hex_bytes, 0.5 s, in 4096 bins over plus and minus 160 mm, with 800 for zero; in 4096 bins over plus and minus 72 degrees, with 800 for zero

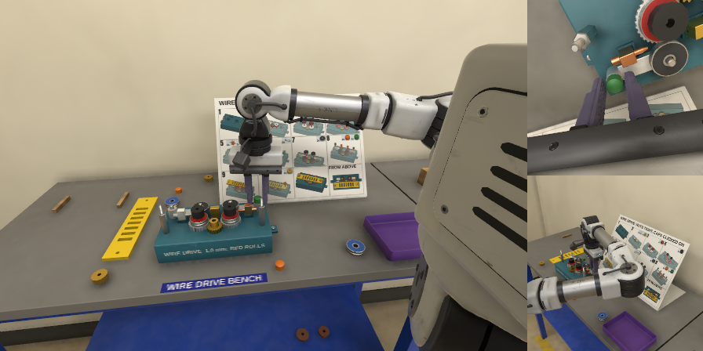R -19 328 503, 0 100 1, -100 0 6, 24. Base. Camera 412, -1 47 88, 100 1 0

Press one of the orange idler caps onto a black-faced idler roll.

99175D5488028018D6BAA800800800
